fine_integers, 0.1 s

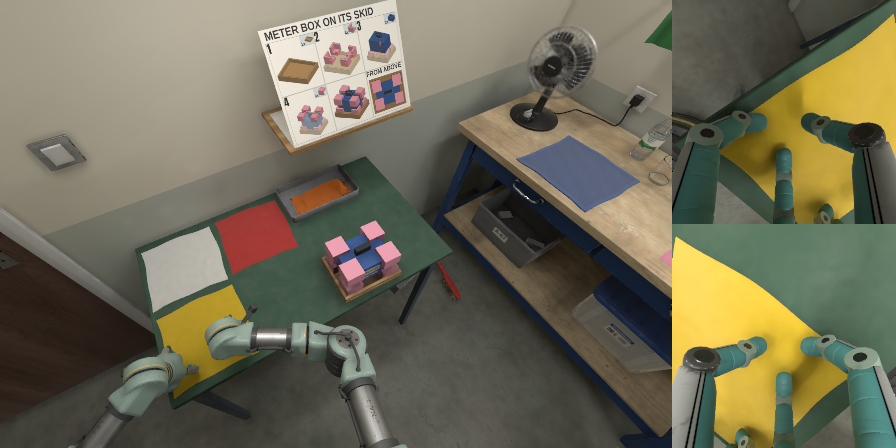R 619 -71 24, 34 0 -94, -94 0 -34, 39, tips 0 -28 147, 24 14 146, -24 14 146. L 618 106 23, 34 0 -94, 94 1 34, 39, tips 0 28 146, 24 -14 146, -24 -14 146. Base. Camera 222 -186 993, 51 -29 -81, -49 -87 0
61932,-7069,2356,-20326,20293,-3634,3909,0,-2794,14655,2368,1370,14633,-2368,1367,14633,61826,10584,2285,20265,20360,3513,3912,0,2780,14624,2366,-1385,14608,-2375,-1378,14626,0,0,0

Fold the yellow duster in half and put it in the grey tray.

62065,-7046,1893,-20331,20290,-3632,3970,0,-2826,14656,2394,1398,14643,-2420,1383,14623,61953,10539,1918,20269,20365,3514,3978,0,2806,14632,2392,-1413,14619,-2413,-1405,14622,7,-18,-1
